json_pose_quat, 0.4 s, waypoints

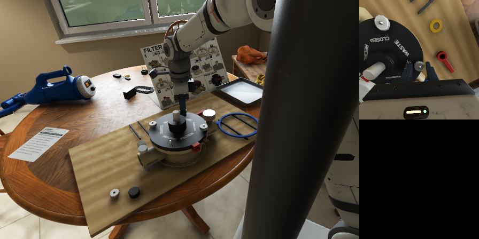R 295 525 127, -1 1 -100, 83 56 0, 34. Base. Camera -214 145 529, 64 51 -57, 56 -82 -10
{"arm": {"position": [0.295, 0.525, 0.127], "rotation": [0.005, -0.469, -0.883, -0.002], "gripper": 0.034}, "base": [0.000, 0.000, 0.000]}

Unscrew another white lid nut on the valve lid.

{"arm": {"rotation": [0.005, -0.805, -0.593, 0.001]}}
